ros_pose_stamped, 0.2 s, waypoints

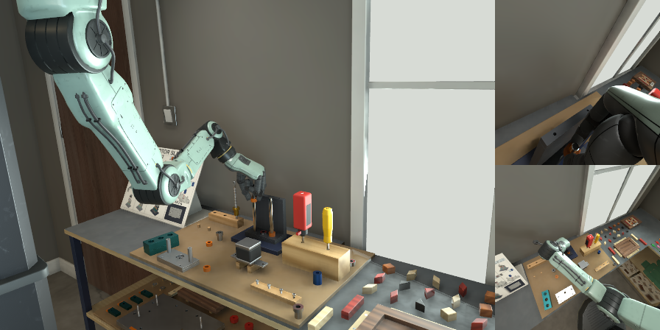R 691 196 174, 15 11 -98, 53 -85 -2, 5, tips 20 39 149, 21 74 151, 8 53 79, -14 51 70. Base. Camera -233 -786 641, 66 71 -26, 72 -69 -6
pose: {position: {x: 0.6912, y: 0.1958, z: 0.1740}, orientation: {x: -0.958, y: -0.272, z: -0.087, w: 0.035}}
gripper: {position: 0.0051}
thumb: {thumb_x: 0.0200, thumb_y: 0.0392, thumb_z: 0.1488}
index: {index_x: 0.0208, index_y: 0.0739, index_z: 0.1510}
middle: {middle_x: 0.0085, middle_y: 0.0529, middle_z: 0.0795}
ring: {ring_x: -0.0135, ring_y: 0.0508, ring_z: 0.0704}
base: {forward: 0.0000, left: 0.0000, turn_left: 0.000}

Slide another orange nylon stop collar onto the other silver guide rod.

pose: {position: {x: 0.6910, y: 0.1947, z: 0.1666}, orientation: {x: -0.948, y: -0.270, z: -0.159, w: 0.052}}
gripper: {position: 0.0000}
thumb: {thumb_x: 0.0209, thumb_y: 0.0481, thumb_z: 0.1459}
index: {index_x: 0.0219, index_y: 0.0652, index_z: 0.1489}
middle: {middle_x: 0.0085, middle_y: 0.0539, middle_z: 0.0765}
ring: {ring_x: -0.0135, ring_y: 0.0509, ring_z: 0.0692}
